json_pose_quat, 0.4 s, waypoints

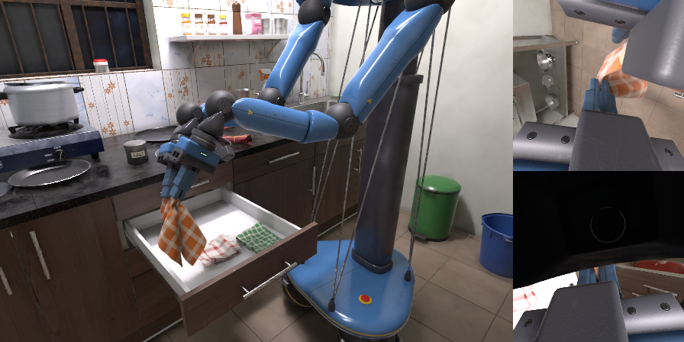R 729 17 852, 49 43 -76, 82 6 57, 7. L 724 92 882, 59 7 -80, -80 -6 -60, 3. Base. Camera 873 728 1182, -46 -81 -37, -86 50 -4
{"right": {"position": [0.729, 0.017, 0.852], "rotation": [0.057, 0.594, 0.725, 0.344], "gripper": 0.007}, "left": {"position": [0.724, 0.092, 0.882], "rotation": [0.239, -0.700, 0.641, -0.204], "gripper": 0.003}, "base": [0.000, 0.000, 0.000]}

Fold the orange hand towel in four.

{"right": {"position": [0.676, 0.033, 0.844], "rotation": [-0.065, 0.598, 0.713, 0.360], "gripper": 0.005}, "left": {"position": [0.674, 0.099, 0.888], "rotation": [0.254, -0.719, 0.640, -0.097], "gripper": 0.004}, "base": [0.000, 0.000, 0.001]}
